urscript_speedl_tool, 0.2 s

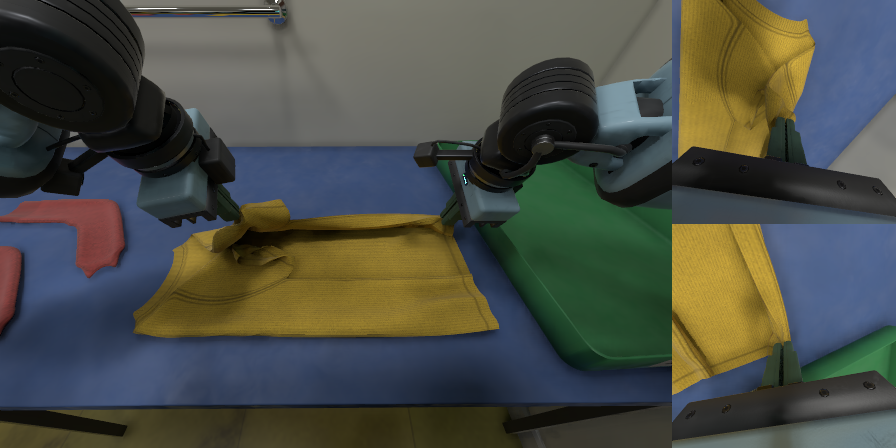R 195 284 302, 0 94 33, 0 -33 94, 2. L -149 223 250, 6 93 35, -18 -34 92, 1. Base. Head 0 45. Camera 330, 0 71 71, 100 0 0

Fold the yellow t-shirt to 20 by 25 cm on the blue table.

speedl(in_tool([-0.001, -0.028, 0.010, -0.20, 0.00, 0.00]), a=5) # right
rq_move(255) # right
speedl(in_tool([0.019, -0.096, 0.034, -0.20, 0.01, -0.33]), a=5) # left
rq_move(255) # left
set_base([0.000, 0.000, 0.00])
set_head([0.00, 0.00])
